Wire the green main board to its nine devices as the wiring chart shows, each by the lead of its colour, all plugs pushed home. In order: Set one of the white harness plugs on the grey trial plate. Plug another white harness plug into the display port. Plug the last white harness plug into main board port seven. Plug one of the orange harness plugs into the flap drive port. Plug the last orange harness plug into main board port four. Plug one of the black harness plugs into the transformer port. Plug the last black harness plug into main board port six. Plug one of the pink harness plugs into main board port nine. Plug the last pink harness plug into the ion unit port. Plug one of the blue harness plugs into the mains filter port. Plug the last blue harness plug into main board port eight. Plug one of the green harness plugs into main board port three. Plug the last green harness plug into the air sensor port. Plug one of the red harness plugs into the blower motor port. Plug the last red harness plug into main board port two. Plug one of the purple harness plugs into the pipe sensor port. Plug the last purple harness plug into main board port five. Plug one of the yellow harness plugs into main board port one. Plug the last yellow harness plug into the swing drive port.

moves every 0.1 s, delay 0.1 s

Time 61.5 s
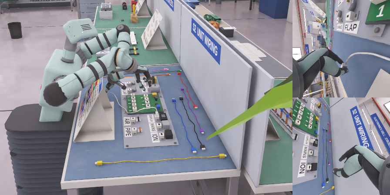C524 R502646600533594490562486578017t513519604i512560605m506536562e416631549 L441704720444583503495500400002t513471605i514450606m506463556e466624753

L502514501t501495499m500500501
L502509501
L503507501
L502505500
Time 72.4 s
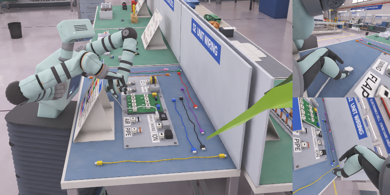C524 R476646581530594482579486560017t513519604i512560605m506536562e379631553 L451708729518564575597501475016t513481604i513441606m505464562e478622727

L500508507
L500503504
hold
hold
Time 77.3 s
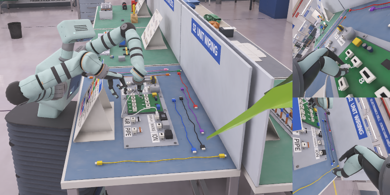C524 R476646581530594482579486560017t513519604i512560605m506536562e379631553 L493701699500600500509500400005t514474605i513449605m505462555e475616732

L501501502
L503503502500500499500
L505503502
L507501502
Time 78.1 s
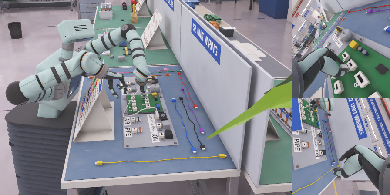C524 R475646581530594482579486560017t513519604i512560605m506536562e379631553 L497702700500600500509500400005t513474605i513449605m505462555e476617732

L504498501
L502499501
hold
L500498501
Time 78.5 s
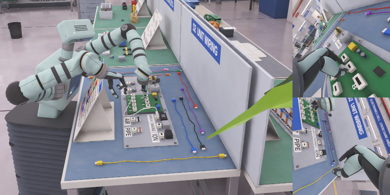C524 R475646581530594482579486560017t513519604i512560605m506536562e379631553 L499702700500600500509500400005t513474605i513449605m505462555e476617732

L500496501
L500495501
L500494501
L500494502t500494498i501506498
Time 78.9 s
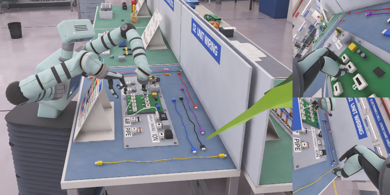C524 R475646581530594482579486560017t513519604i512560605m506536562e379631553 L499700700500600500509500400006t513474605i513449605m505462555e476616732

L504496502
L508497502
L506498502
L502499501
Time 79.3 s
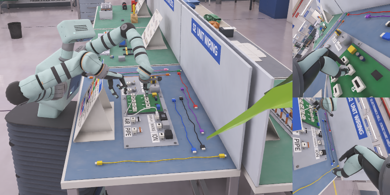C524 R476646581530594482579486560017t513519604i512560605m506536562e379631553 L502699700500600500509500400006t513474604i513450605m505462555e475616732

hold
hold
hold
hold
hold
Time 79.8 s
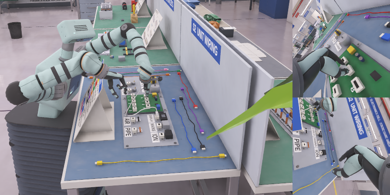C524 R475646581530594482579486560017t513519604i512560605m506536562e379631553 L502699700500600500509500400006t513474604i513450605m505462555e475616732

hold
hold
hold
hold
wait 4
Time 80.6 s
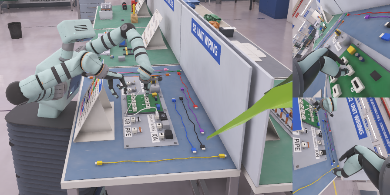C524 R476646581530594482579486560017t513519604i512560605m506536562e379631553 L502699700500600500509500400006t513474604i513450605m505462555e475616732

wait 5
L500499502500501505500
L501500502499501510500
L501500502498500512500
L501500502499500512500
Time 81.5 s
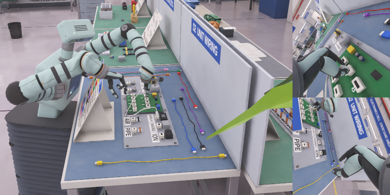C524 R475646581530594482579486559017t513519604i512560605m506536562e379631553 L502700700493600499508500400006t513474604i513450605m505462555e476617731

L500501502499500507500
L499502501
L499502501500500500500
L499502501
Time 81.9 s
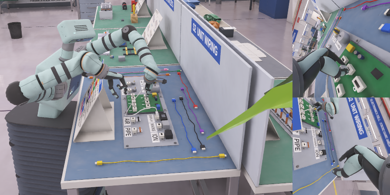C524 R476646581530594482579486560017t513519604i512560605m506536562e379631553 L502701700482598498509500400006t513474604i513450605m505462555e477619731

hold
Li501506499
Lt500492498i501508498
Lt500491498i501509498m500500499
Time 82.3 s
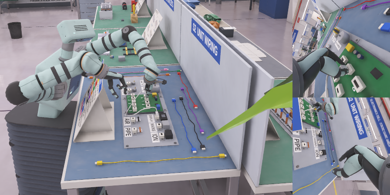C524 R475646581530594482579486560017t513519604i512560605m506536562e379631553 L502701700482598498509500400005t513474604i513450605m505462555e477620730

Lt501487496i502513495
L499502501t503477492i504522490
L499504501t505467483i507532481
L499504501500505500500t505466482i507532480m500500499
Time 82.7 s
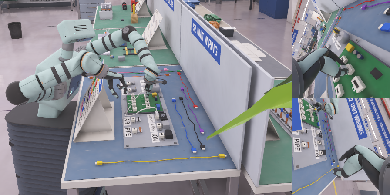C524 R475646581530594482579486560017t513519604i512560605m506536562e379631553 L502701700482598498509500400004t512474604i513451605m505462554e477620730

L499504502500508500500t505466482
L498505502500502500500m500500499
L497505501500493500500
L498504501500489500500
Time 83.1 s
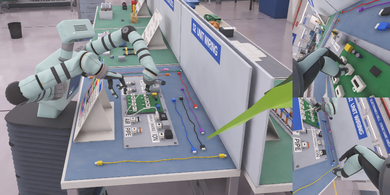C524 R475646581530594482579486559017t513519604i512560605m506536562e379631553 L502702700482598499503500400003t513473604i513451605m505462554e477620730

L500503501500490500500
L501504501500498500500
L501504501500506500500
L499503501500508500500
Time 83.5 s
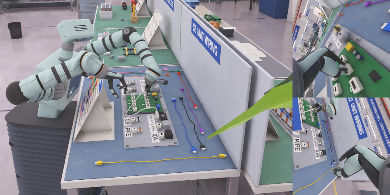C524 R476646581530594482579486560017t513519604i512560605m506536562e379631553 L503702700482598497514500401003t512472604i513451605m505462553e478621730

L497503502500506500500
L497504502500502500500
L498505501500498500500
hold
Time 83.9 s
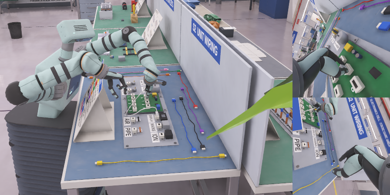C524 R475646581530594482579486559017t513519604i512560605m506536562e379631553 L502703700482598499507500400003t513473604i513451605m505462553e478621730

L499502501500499500500
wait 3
L499503502
L499504502
L498504502
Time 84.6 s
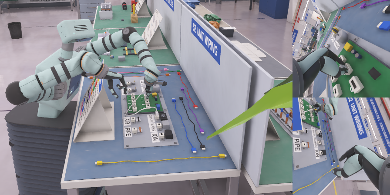C524 R475646581530594482579486559017t513519604i512560605m506536562e379631553 L502703700482598498509500400003t512473604i513451605m505462553e478621730

L498504501
L498505501
L499505501
hold
L500505501
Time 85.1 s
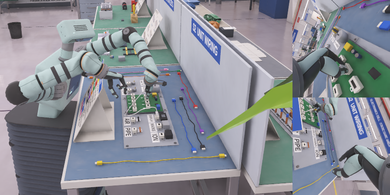C524 R475646581530594482579486560017t513519604i512560605m506536562e379631553 L502703700482598498509500400003t512472604i513451605m505462553e478622730

hold
L499505502
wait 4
L499500501t504469485i506530483
Lt503484494i503515493m500501504
L499500501t501502499i500497499m500502505
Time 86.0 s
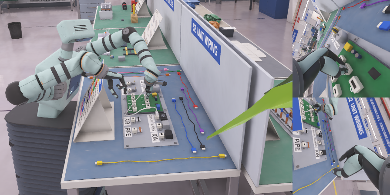C524 R475646581530594482579486560017t513519604i512560605m506536562e379631553 L503703700482598498509500400003t512472604i513451605m505462553e478621730

L499497501t501508500i499490500m500501505
L500485502500499499500t501509500i499489500m500500504
L502470504499496499500t500508501m500500504
L504455510498488498500t500504501i500497501m500500503
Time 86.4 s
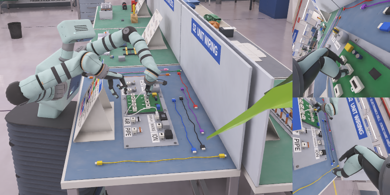C524 R476646581530594482579486560017t513519604i512560605m506536562e379631553 L503701700482598498509500400012t513478604i513443605m505464558e477620730

L506448516497480497500t500501500
L506455522496474496500t500499500i500501500m500500502
L505466526496470496500
L506475528495470496500m500499501e497501536
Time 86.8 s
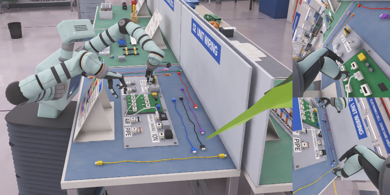C524 R475646581530594482579486560017t513519604i512560605m506536562e379631553 L505681706488599489536494407017t513482604i513440606m505464561e472610739

L506481530494470496500e498505539
L505486534494470496500e495506541
L505488536493470496500e492507541
L505492538492470497500
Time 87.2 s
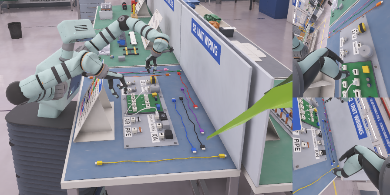C524 R476646581530594482579486560017t513519604i512560605m506536562e379631553 L509672719503598478573483434017t513481604i513440605m505463562e469610757

L506495541491471497500
L507498545491471498500
L508501547490471499500
L509504550489471499500
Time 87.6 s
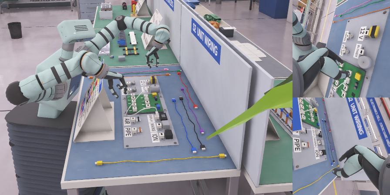C524 R476646581530594482579486560017t513519604i512560605m506536562e379631553 L512670736519594470593474476017t513481604i513440605m505463562e463615776

L509506552489471499500
L509508553489471500500
L509510553489471501500e487515520
L509512553490471501500
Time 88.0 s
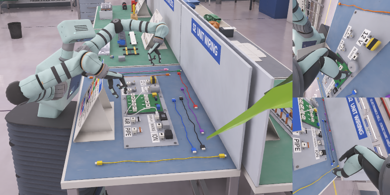C524 R475646581530594482579486560017t513519604i512560605m506536562e379631553 L517673759534588466593473523017t513481604i513440605m505463562e454624792

L509514551490471501500
L509516548491471500500
L508517545491471499500
L507518541491470498500
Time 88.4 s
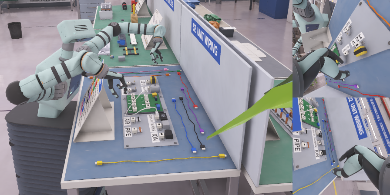C524 R476646581530594482579486560017t513519604i512560605m506536562e379631553 L522679781547584471574482565017t513481604i513440605m505463562e449630799

L506519537492470497500
L506520532493470496500
L506521527493471495500
L505524522492471494500
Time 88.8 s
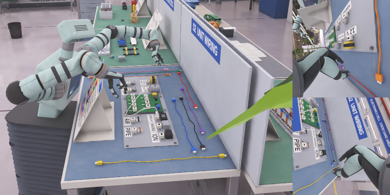C524 R476646581530594482579486560017t513519604i512560605m506536562e379631553 L526688799560579485537490593017t513481604i513440605m505463562e443636804

L505526518493472493500
L504522511495480495500
L503517504497489497500
L502510500499495498500
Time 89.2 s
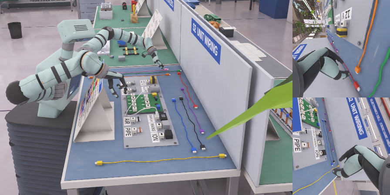C524 R475646581530594482579486560017t513519604i512560605m506536562e379631553 L529699808568573502498499600017t513481604i513440605m505463562e437639807

L501503499
hold
L499498499
hold
hold
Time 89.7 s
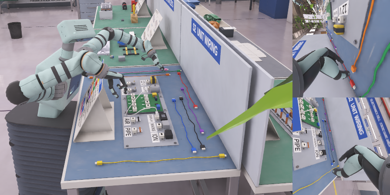C524 R476646581530594482579487560017t513519604i512560605m506536562e379631553 L530702809569572504494500600017t513481604i513440605m505463562e438639807

hold
hold
hold
L499497498
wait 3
L504507499500499499500
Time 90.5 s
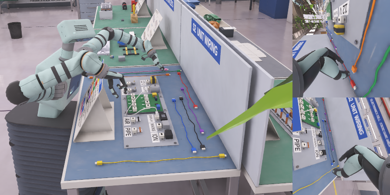C524 R476646581530594482579487560017t513519604i512560605m506536562e379631553 L530702808569572504494500600017t513481604i513440605m505463562e438639807

L510515499500498498500
L511517499500499498500
L510515500
L508511500
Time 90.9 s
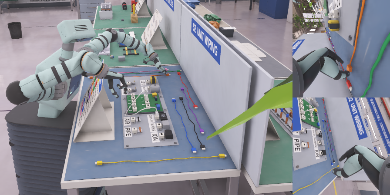C524 R476646581530594482579487560017t513519604i512560605m506536562e379631553 L534708808571571505493500600017t513481604i513440605m505463562e443641806

L505507500
L501503500
hold
hold
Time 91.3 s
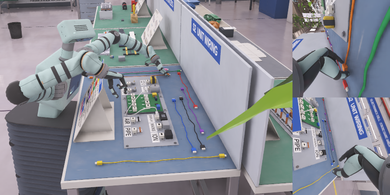C524 R476646581530594482579486560017t513519604i512560605m506536562e379631553 L536712808571570505493500600017t512481604i513440605m505463562e447644804

hold
Lt501495500i500504500
hold
Li500505500
Lt501495500i500505500
Li501505500
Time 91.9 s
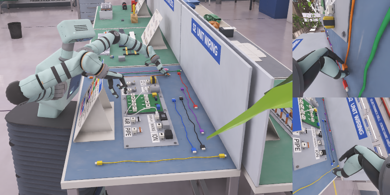C524 R476646581530594482579486560017t513519604i512560605m506536562e379631553 L536712808571570505493500600013t512478604i512442605m505463562e447644804

Lt501495500i501506500
Lt501495500i501506500
Lt501495500i501507500
Lt500495500i501508500
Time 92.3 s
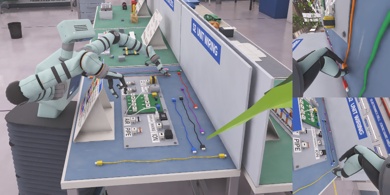C524 R475646581530594482579486560017t513519604i512560605m506536562e379631553 L536712808571570505493500600007t512474605i513446606m505463562e447644804

Lt500498499i500505498
Lt501494498i502509497m500500499
Lt501489496i502513495m500500497
Lt501488496i502514495
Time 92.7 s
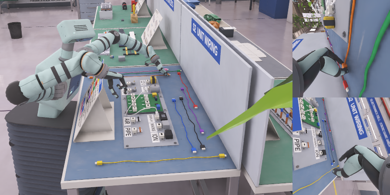C524 R476646581530594482579486560017t513519604i512560605m506536562e379631553 L536712808571570505493500600005t512473605i513448606m505463562e447644804

Lt501488496i502515495m500500497
Lm500500497
hold
Lm500500497
L499492499500500501500
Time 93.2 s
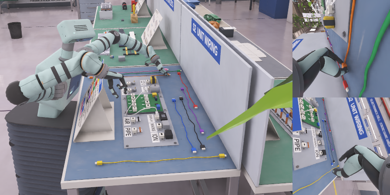C524 R476646581530594482579486560017t513519604i512560605m506536562e379631553 L536712808571570505493500600004t513472604i513448606m505463558e447644804

L497480497500501502500
L494468492500504504500t501492498i502510497m500500498
L490460485501506507500t501495499i501507498m500500498
L486458477501508510500t501493498i502508497
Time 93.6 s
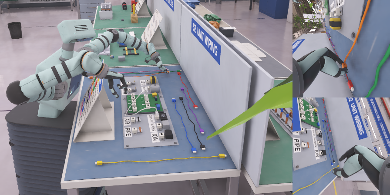C524 R476646581530594482579487560017t513519604i512560605m506536562e379631553 L535704806568573503495500600004t512472604i513449606m506463556e444641805

L482460472500510513500t501491497i501509497
L478462468500512515500t501489497i502510497
L473464464501513516500t501488497i501511497m500500499
L468468460502512515500t501488496i502512496
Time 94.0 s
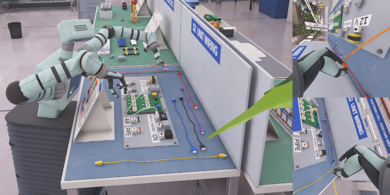C524 R475646581530594482579486560017t513519604i512560605m506536562e379631553 L529690797557582497507499600004t513473604i513449606m506463554e438636806

L464474457502511513500t501488496i502514495
L461480456502510512500
L459486457502507510500
L457493457501504508500
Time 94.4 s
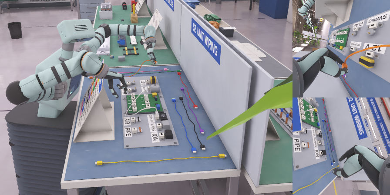C524 R476646581530594482579487560017t513519604i512560605m506536562e379631553 L512677777537593492525498597004t512473604i513449606m506463553e432635808

L455500458501501507500
L454507460501497507500
L454514463501493508500
L454520466500490509500e482511505
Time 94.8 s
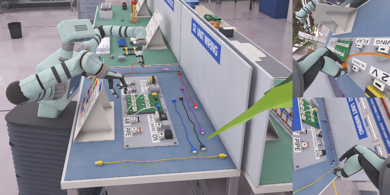C524 R476646581530594482579487560017t513519604i512560605m506536562e379631553 L493678759527596495525498597004t512473604i513449606m506463553e423637811

L456525468500487510500e485511504
L460531472499485512500
L463537475499484514500
L471537480499486512500
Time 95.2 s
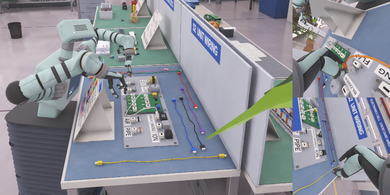C524 R475646581530594482579486560017t513519604i512560605m506536562e379631553 L475689745514599500507499600004t512473604i513449606m506463553e416641813

L483531488499491508500
L492521495499495505500
L497510498
Lt502489497i501511497m500499499
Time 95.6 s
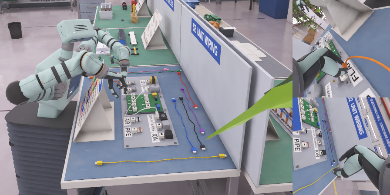C524 R476646581530594482579487560017t513519604i512560605m506536562e379631553 L466703739501600501491499600004t512473604i513449606m506463553e417640812

L499499500t502493498i501507498
Li501506498m500500501
Lm500501502
hold
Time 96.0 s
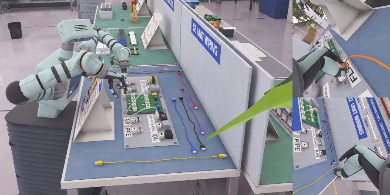C524 R476646581530594482579486560017t513519604i512560605m506536562e379631553 L466704739500600500491500600005t513473605i513449606m506462553e418640812

Lm500500502
hold
hold
hold
